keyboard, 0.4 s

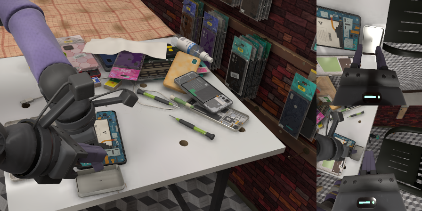R -65 368 381, 60 57 56, 68 1 -73, 0. L -86 491 500, 27 96 8, 30 -1 -95, 32. Camera 551, 4 59 81, 100 -7 0

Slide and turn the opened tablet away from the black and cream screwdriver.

L> a5 w10 l1 x32
